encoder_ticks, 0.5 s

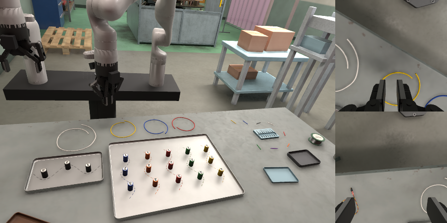R joints -18 32 -55 85 27 77 141, 501 -210 204, 0 0 -100, 0 100 0, 85. L joints 13 43 -31 75 22 68 99, 538 61 115, 0 0 -100, -59 81 0, 14. Camera 1249 96 529, -81 23 -54, 19 97 12
1839,2417,1418,3017,2355,2920,3652,85,2196,2532,1697,2901,2298,2827,3174,14

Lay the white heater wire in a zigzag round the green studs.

1839,2417,1418,3017,2355,2919,3652,85,2308,2611,1771,2797,2274,2825,2928,14
